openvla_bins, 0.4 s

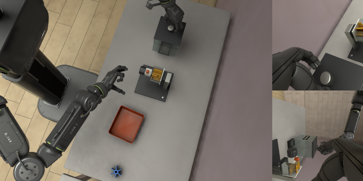R -52 -40 1026, 77 11 63, 5 -99 11, 81, tips 13 -11 103, 20 89 104, 5 90 105, -9 33 56, -18 32 50. L 162 -297 1114, 0 25 97, -73 -66 17, 48, tips 12 -9 104, 20 -69 105, 5 -70 105, -8 -34 55, -18 -33 50. Base. Camera 1251, 0 -25 -97

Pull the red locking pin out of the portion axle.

128 128 128 128 128 128 255 128 128 128 128 128 128 128 128 128 128 128 128 128 128 128 128 128 128 128 128 128 150 128 128 128 128 128 128 128 128 128 128 128 129 128 128 128 128 128 128
